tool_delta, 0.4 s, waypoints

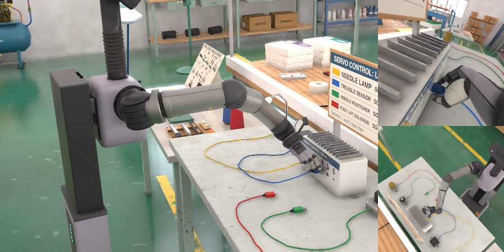R 393 766 1648, 53 84 11, 20 0 -98, 11, tips 9 24 103, 12 57 105, 6 38 54, -8 36 47. Base. Camera 820, -2 34 94, 100 6 0

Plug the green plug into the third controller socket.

R490514464500500500508t503494501i500503500m500499509r500498507 B500501500
